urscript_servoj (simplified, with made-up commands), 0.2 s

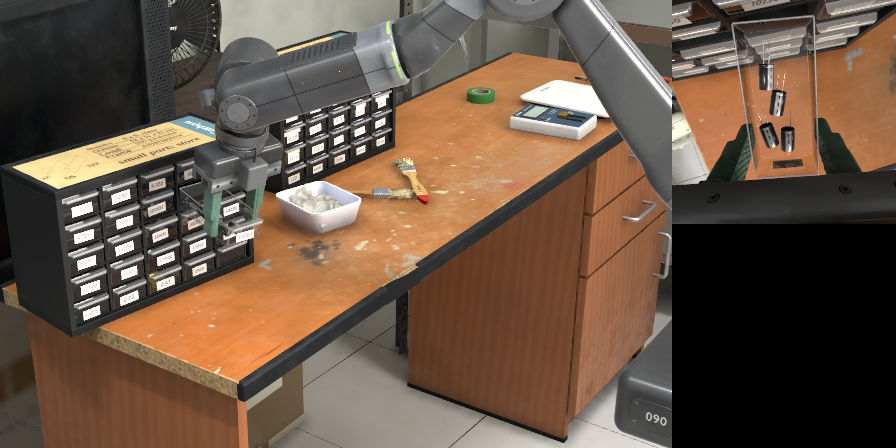R joints 61 51 57 -12 61 48, 294 -642 130, -7 -24 -97, -97 25 0, 55. Torso joints 332. Camera 1337 299 734, -74 -54 -40, -59 81 -1
servoj([1.0695, 0.8908, 0.9999, -0.2019, 1.0717, 0.8392])
rq_move(128)
set_torso([0.332])

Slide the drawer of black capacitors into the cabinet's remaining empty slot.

servoj([1.0813, 0.9061, 0.9595, -0.1777, 1.1058, 0.7951])
rq_move(142)
